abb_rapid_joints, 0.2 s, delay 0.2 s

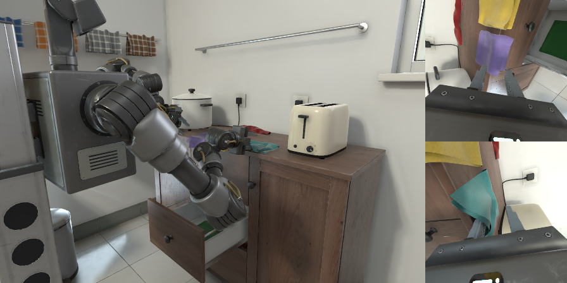R joints 35 17 -47 112 60 -61 -98, 672 -206 839, 97 -9 -21, 21 -2 98, 42. L joints 110 20 -106 123 -79 -38 99, 588 125 868, 76 -7 -65, -64 6 -76, 40. Torso joints 537. Base. Camera -224 -755 1080, 74 64 -23, 65 -76 -1
T_ROB_R: MoveAbsJ [34.7,16.7,-46.9,112.0,60.0,-61.4,-98.3], vmax, fine, tool0;
T_ROB_R: g_MoveTo 42.2;
T_ROB_L: MoveAbsJ [110.0,19.8,-105.6,122.9,-79.1,-38.2,98.5], vmax, fine, tool0;
T_ROB_L: g_MoveTo 39.7;
Set_torso [536.9];
Set_base [0.0,0.0,0.0];

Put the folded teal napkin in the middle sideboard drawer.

T_ROB_R: MoveAbsJ [34.9,16.9,-46.3,110.9,57.5,-61.2,-96.0], vmax, fine, tool0;
T_ROB_R: g_MoveTo 0.0;
